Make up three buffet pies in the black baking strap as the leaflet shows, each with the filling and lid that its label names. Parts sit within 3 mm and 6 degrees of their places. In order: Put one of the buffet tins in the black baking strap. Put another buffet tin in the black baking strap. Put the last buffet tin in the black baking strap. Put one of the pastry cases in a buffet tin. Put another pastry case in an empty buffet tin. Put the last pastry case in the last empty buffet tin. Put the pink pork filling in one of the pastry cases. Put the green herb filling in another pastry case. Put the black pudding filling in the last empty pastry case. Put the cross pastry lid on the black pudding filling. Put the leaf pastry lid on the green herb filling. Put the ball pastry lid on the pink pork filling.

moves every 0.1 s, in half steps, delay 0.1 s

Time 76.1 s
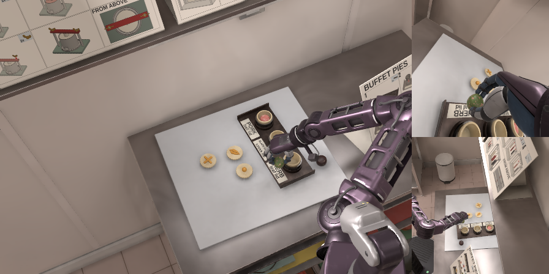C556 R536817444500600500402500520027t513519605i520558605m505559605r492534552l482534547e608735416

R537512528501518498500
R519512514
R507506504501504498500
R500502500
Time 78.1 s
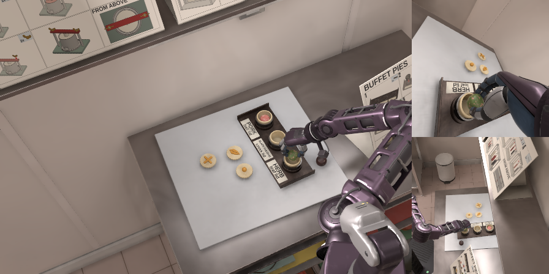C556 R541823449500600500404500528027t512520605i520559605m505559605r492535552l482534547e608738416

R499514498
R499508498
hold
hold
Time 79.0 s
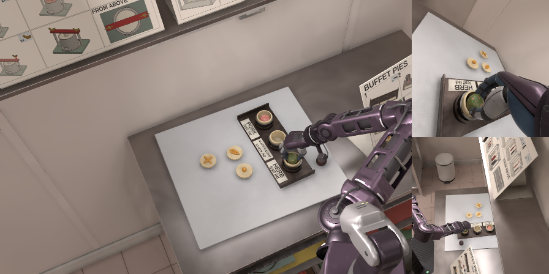C556 R541826448500600500404500528028t512518605i520558605m505559606r492535552l482534547e607739417

Rt500496500i500505500
Ri500503500m500504500
R498494499m500503500
R498490499
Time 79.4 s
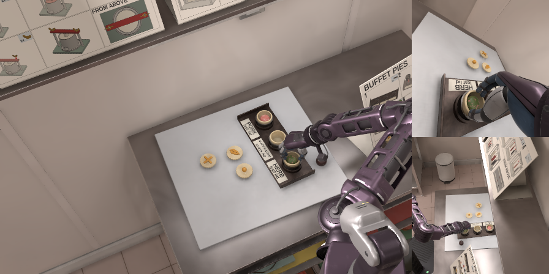C556 R542826449501600500404501528036t512515605i520563605m505563605r492535552l482534547e607739417

Rr500500501l500500501
Rr500500502
hold
Rt501500500i500501500m500499500r500500502l500500501
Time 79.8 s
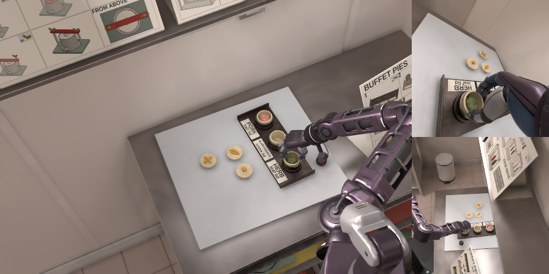C556 R542825449501600500404501528037t512514605i520564605m505564605r492534554l482534549e608738417

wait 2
R499492498t500495500i500505500m500505500r500499501l501499501
R505486497500504500500i500505500
R523480499500516500500
R544480501500526500500
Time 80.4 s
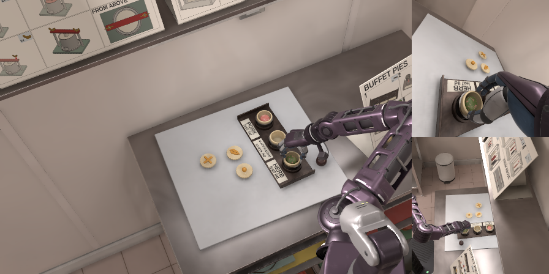C556 R543823449500600500405500530045t512510605i520568605m505568605r492534555l482533550e609736415

R556486500500534500500
R565494501500538500500
R563500500500538500500
R558506501500536500500
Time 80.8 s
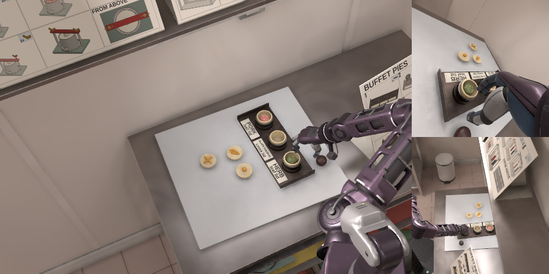C556 R557821449500600500417500556047t512510605i520569605m505569605r492534555l482533550e607724410

R548514502500530500500
R537518501501522498500
R521516500501512498500
R507512498
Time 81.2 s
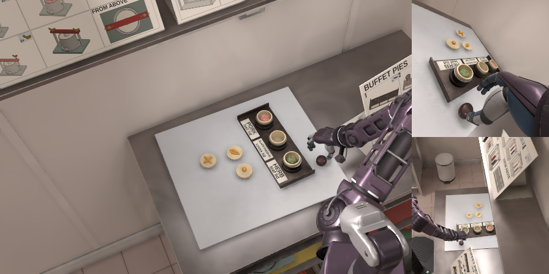C556 R565823450500600500427500568047t512510605i520569605m505569605r492534555l482533550e602720413

R499506498
R499502498
hold
hold
R496512499
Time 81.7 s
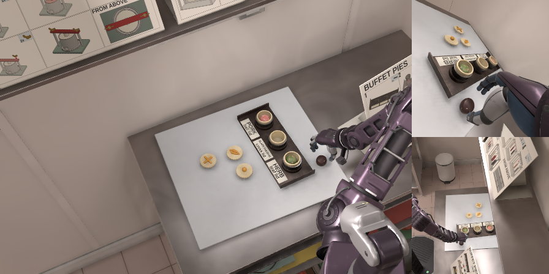C556 R565825450500600500427500569047t512510605i520569605m505569605r492534555l482533550e601720413

R496526499
R496536499
R496532499e494528521
R499524498
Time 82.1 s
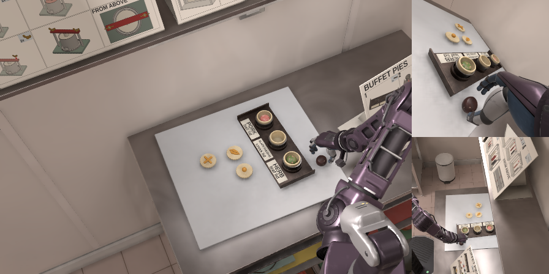C556 R565830450500600500427500569047t512510605i520569605m505569605r492534555l482533550e599725418

R499514496
R499506498
hold
hold
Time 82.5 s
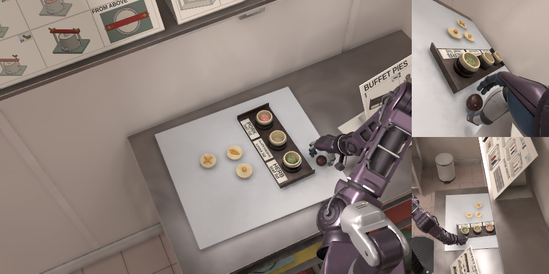C556 R565833450500600500427500569047t512510605i520569605m505569605r492534555l482533550e599726419

R497500497
hold
hold
Rt500513500i500488500m500488500
hold
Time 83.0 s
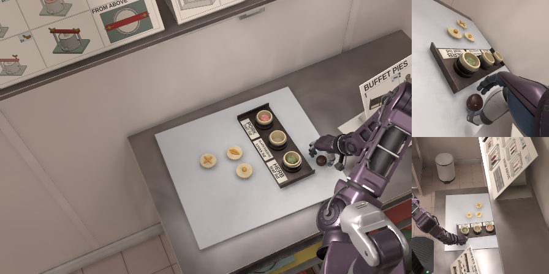C556 R565833450500600500427500569046t512510605i520569605m505569605r492534555l482533550e599726419

R498500499t500513500i500488500m500487500
Rt500502499i500499500m500499499
Rt501503499m500499499r500500499l500500499
Rr500500498l500500498
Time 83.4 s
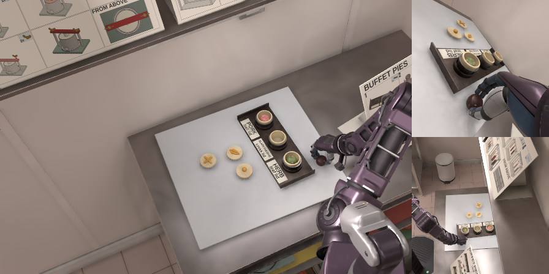C556 R565833450500600500427500569028t512519605i520559605m505559605r492534555l482533550e599727419

R497500497t500506499i500497499m500496499
R497498497r500500498
R496482499l500501499
R493462502r499501499
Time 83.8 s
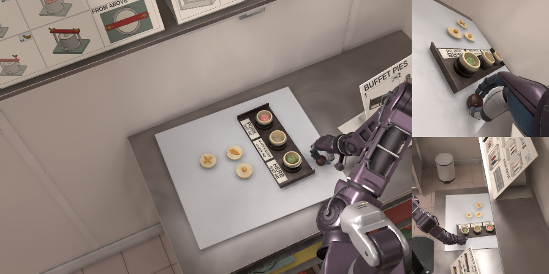C556 R565833450500600500427501569027t513519605i520558605m505559605r492534553l482533548e599726419

R476438509502496501500
R456424522500488500500
R430434537500480500500
R413456553500476500500
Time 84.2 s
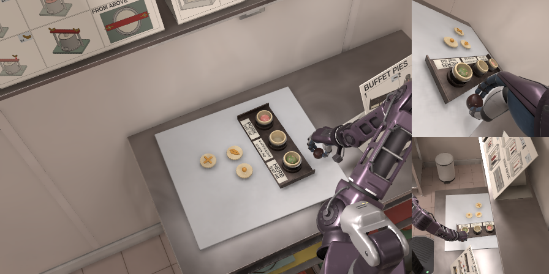C556 R559820453500600500424500565026t512520605i520558605m505558605r491534552l482534547e602721413

R402480560500474500500e508570534
R401494558502474501500
R410504548502476501500
R430508537502482501500
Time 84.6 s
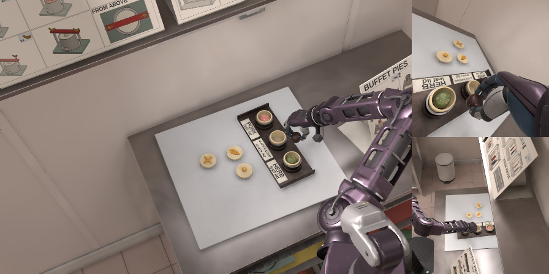C556 R540817465500600500413500549026t512520604i520558605m505558605r491534552l482534547e601734421

R453510523500488500500
R473512513500494500500
R488508505
hold
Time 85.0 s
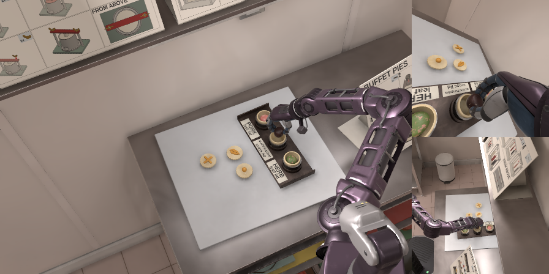C556 R532819470500600500409501543025t512520604i520558605m505558605r491534552l482534547e597741426

R499500498502500501500
hold
hold
hold
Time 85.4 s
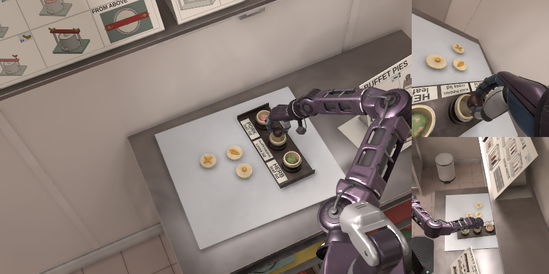C556 R532819470500600500409500542025t512520604i520558605m505558605r491534552l482534547e597741426

hold
hold
R501498498
hold
hold
R499500498
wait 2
R499510498
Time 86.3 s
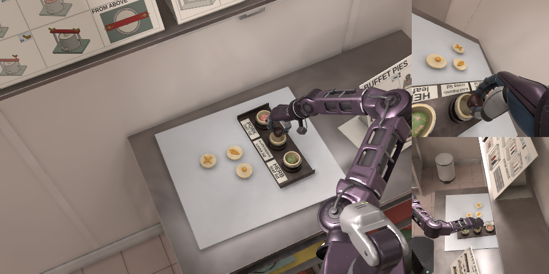C556 R532819471500600500409500542025t512520604i520558605m505558605r491534552l482534547e597741425

R499520496
R499526498
R499524498
R497518497
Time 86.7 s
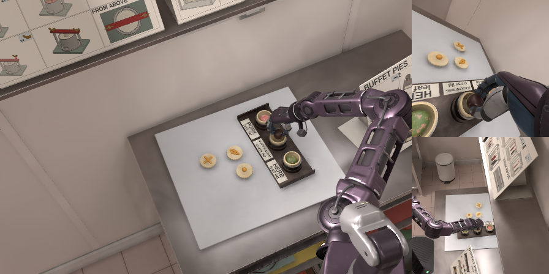C556 R532823470500600500409500542025t512520604i520558605m505558605r491534552l482534547e596743427

R497510497
R499504498
R499502498
hold
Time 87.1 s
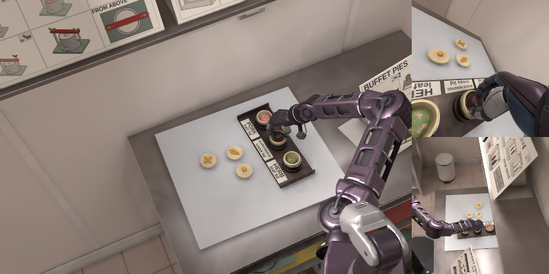C556 R532826470500600500409500543025t512520604i520558605m505558605r491534552l482534547e596744427

hold
Rt501503500m500498500
Rt500501500i500499500m500499500
R499502498t500499500i500501500m500501500
Rt500497500i500504500m500503500
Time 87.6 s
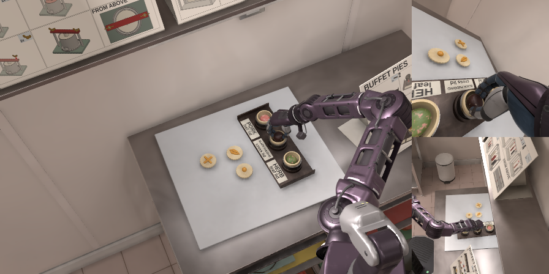C556 R532826470500600500409500542027t512520605i520559605m505559605r491534552l482534547e596744427

Rt500495500i500505500m500505500
R497498497i500503500
R497494497t500496500
R499490498m500502500
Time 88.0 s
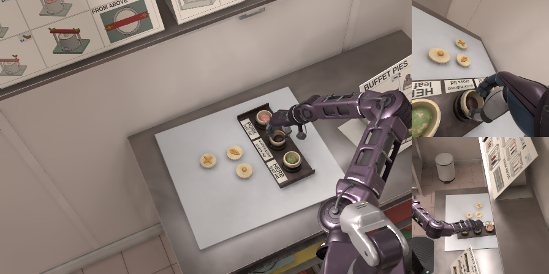C556 R532826470500600500409500542035t512515605i520562605m505563605r491534552l482534547e596743427

R499492498i500501500r500500501l500500501
Rr500500502l500499502
hold
Ri500501500r500500502l500499502
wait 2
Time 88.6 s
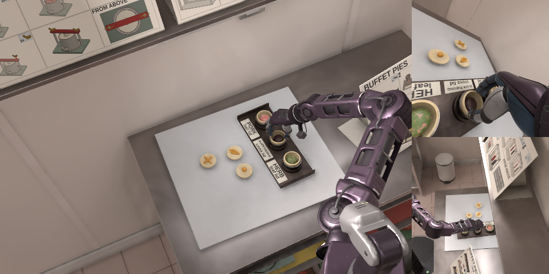C556 R532825470500600500409500542037t512514605i520564605m505564605r491534555l482533550e596743427

R485486495500496500500t500489500i499512500m500512500l501500500
R467476490500490500500t500484500i499517500m500516500
R436474483500478500500m500514500
R408480474500468500500
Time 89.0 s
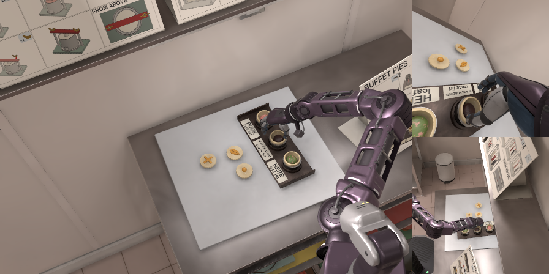C556 R526821469500600500406500535065t512501605i520579605m505578606r491534555l482533550e594743428

R388488470500462500500
R382494468500460500500
R382498468500460500500
R384498469500460500500
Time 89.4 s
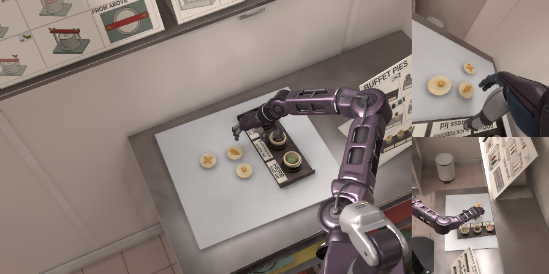C556 R500820462500600500400500504070t512498605i519581605m505580606r491534555l482533550e580750435

R387502468500462500500
R388506468500462500500
R404512473502468501500
R423516479502474501500
